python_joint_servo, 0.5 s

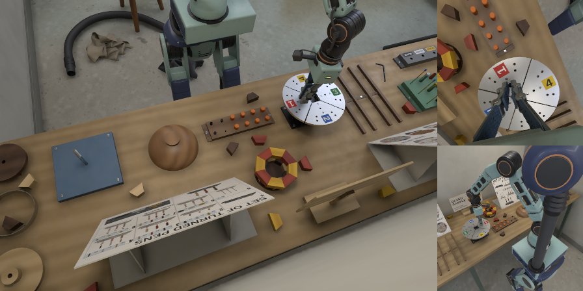R joints -28 28 -4 108 3 44 129, 449 200 945, 0 0 -100, -96 26 0, 8. Torso joints 376. Base. Camera 855 -319 1662, -40 22 -89, 34 94 8
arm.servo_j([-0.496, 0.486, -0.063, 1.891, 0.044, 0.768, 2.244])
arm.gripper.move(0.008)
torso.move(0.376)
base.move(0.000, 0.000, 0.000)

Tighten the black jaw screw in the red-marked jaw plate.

arm.servo_j([-0.478, 0.486, -0.039, 1.894, 0.023, 0.763, 2.158])
arm.gripper.move(0.023)
